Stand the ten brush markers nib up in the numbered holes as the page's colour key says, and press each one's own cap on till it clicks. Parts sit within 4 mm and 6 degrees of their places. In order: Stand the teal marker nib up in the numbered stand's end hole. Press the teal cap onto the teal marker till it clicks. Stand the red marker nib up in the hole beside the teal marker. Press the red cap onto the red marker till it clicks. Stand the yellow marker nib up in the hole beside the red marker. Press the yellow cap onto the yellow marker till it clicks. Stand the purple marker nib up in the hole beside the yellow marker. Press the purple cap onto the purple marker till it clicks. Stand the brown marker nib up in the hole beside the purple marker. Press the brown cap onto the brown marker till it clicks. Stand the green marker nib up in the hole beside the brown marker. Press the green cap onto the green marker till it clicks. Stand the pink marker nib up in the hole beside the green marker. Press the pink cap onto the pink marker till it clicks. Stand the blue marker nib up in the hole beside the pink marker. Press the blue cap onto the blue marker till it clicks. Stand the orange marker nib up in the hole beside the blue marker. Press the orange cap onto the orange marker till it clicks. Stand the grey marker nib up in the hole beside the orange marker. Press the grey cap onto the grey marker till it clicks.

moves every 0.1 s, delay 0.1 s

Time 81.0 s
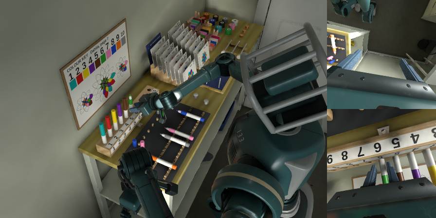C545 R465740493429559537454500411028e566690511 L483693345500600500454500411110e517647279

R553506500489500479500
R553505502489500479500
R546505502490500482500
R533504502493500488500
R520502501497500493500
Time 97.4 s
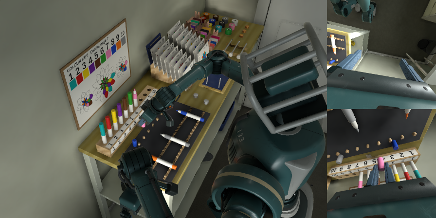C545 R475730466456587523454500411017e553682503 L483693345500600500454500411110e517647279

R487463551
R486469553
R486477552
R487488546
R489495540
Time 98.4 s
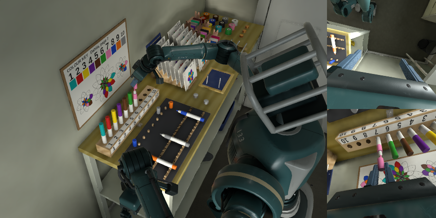C545 R465713503456587523454500411017e562674510 L483693345500600500454500411110e517647279

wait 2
R498504499
R496508499
R497513499
R499515500
R500515500
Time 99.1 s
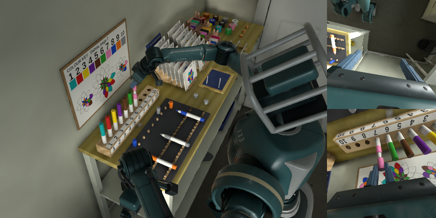C545 R464716503456587523454500411017e561675509 L483693345500600500454500411110e517647279

R500513501
R500511500
R500511500
R501513500
R501516501
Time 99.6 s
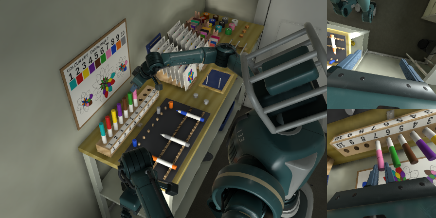C545 R464721503455586523454499411017e561678509 L483693345500600500454500411110e517647279

hold
hold
R500515500
hold
R500514500
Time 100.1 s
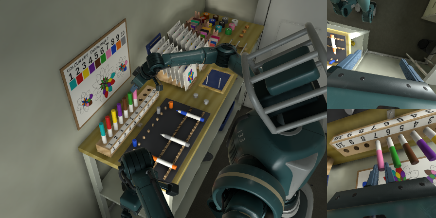C545 R464721503454586524454499411017e561678510 L484693345500600500454500411110e517647279

R501509500
R501504500499500498511
R501502500
hold
hold
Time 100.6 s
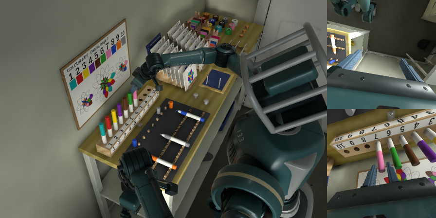C545 R464722503455586523453500411028e561678509 L483693345500600500454500411110e517647279

R501500500500500499500
R506502499499500497500
R514505498496500493500
R529510496493500487500
R542515494490500481500
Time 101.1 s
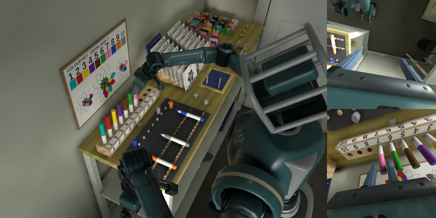C545 R468723502462590520453500412028e562678510 L483693345500600500454500411110e517647279

R554519491487499475500
R563521491485500471500
R565522490484500470500
R566522490484500469500
R566522490484500469500
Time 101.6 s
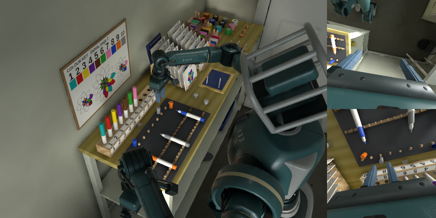C545 R498733498507600496454499411028e568680513 L483693345500600500454500411110e517647279

R564522491485500471500
R559522492487500475500e513509505
R551520492490500480500e513506505
R536515495494500487500e511504504
R523511497497500493500
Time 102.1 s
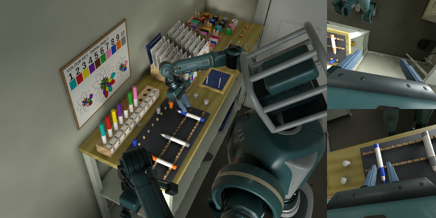C545 R528743493548584475454500411028e575685516 L483693345500600500454500411110e517647279

R510505499
R503502499
hold
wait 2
R499506500500499500500
R499513499
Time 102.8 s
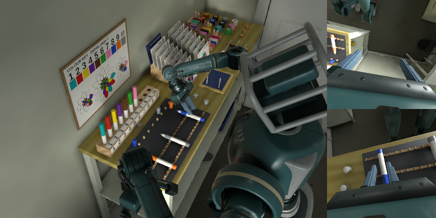C545 R532746493551582473454500411028e577686517 L483693345500600500454500411110e517647279

R499518499
R500519500500500500495
R500514500
R500508500500500500475
R500503500
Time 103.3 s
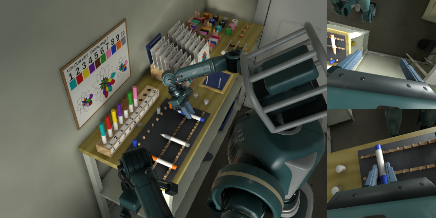C545 R532753493551582474454500411023e576690516 L483693345500600500454500411110e517647279

R500502500
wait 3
R500502500500500501500
R500499500501500504500
R499495500504500508500
R494486500508500515500
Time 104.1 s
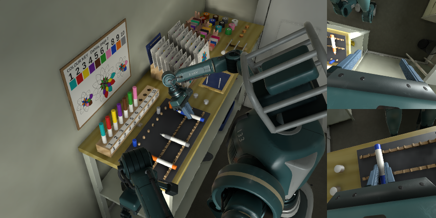C545 R532754492550583474454500411016e577690516 L483694345500600500454500411110e517647279

R488478501511500521500
R476472505513500526500
R464469510515501530500
R451467515516501532500
R444468519516500532500
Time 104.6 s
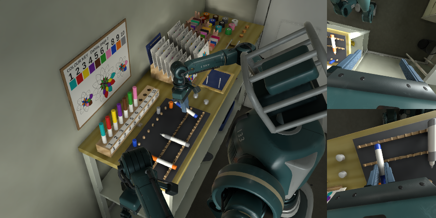C545 R522742495513599493454500411016e587682520 L483693345500600500454500411110e517647279

R439469521517500532500
R439473521517500532500e494494499
R438481521517500533500
R439488521516500533500
R445495519515501530500
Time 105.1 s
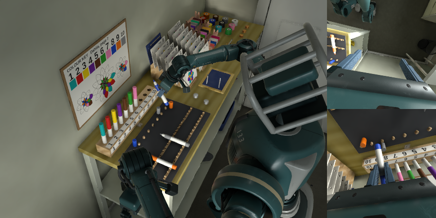C545 R491728505458588522454500411016e585679520 L483694345500600500454500411110e517647279

R454500516513500525500
R467502511510500518500
R479503508506500511500
R491503504503500505500
R497502501501500502500
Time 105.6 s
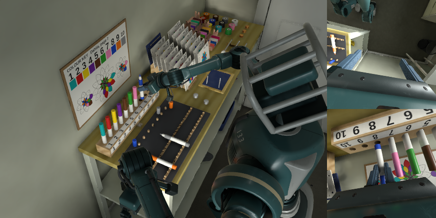C545 R470727512428559537454500411016e580687518 L483693345500600500454500411110e517647279

hold
hold
hold
R500504501
R500507501
R500510500
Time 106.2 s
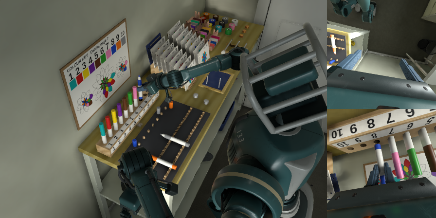C545 R469728512427557538454500411016e580688517 L483693345500600500454500411110e517647279

R500513500
R500520500
R500527500
R500523500
R500515500500500500512
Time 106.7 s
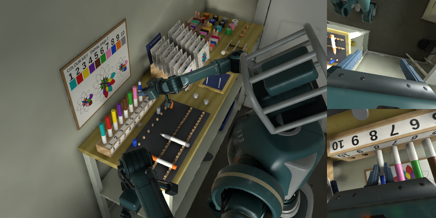C545 R469737513427558537454500411016e579692517 L483693345500600500454500411110e517647279

R500506500
hold
hold
R501500499
R505500496
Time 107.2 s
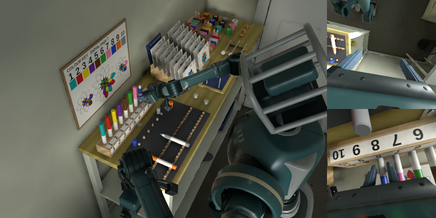C545 R469741513427557537454500411028e579693516 L483693345500600500454500411110e517647279

R510500491
R518500478499500497500
R522501461497500493500
R518503445492500485500
R510504434489500479500
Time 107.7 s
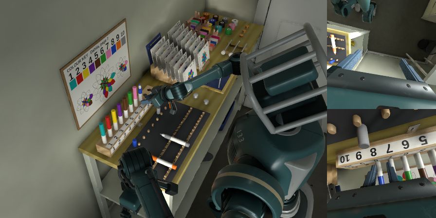C545 R476741503430561536454500411028e581693517 L483693345500600500454500411110e517647279

R496503429489500478500
R485504430490500481500
R475504433493500487500
R471503437496500493500
R472502444
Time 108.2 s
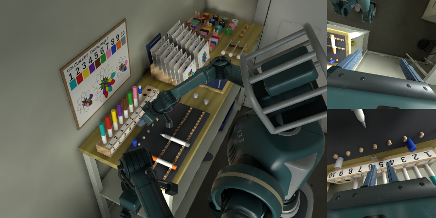C545 R473743469454585524454500411028e556692504 L483693345500600500454499411110e517647279

R476501452
R483501467
R489500480
R495500491
R498500497
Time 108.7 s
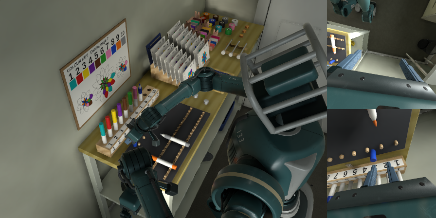C545 R462743447456587523453500412028e540692487 L483693345500600500454500411110e517647279

hold
hold
hold
R505500505
R510500509
R513500512
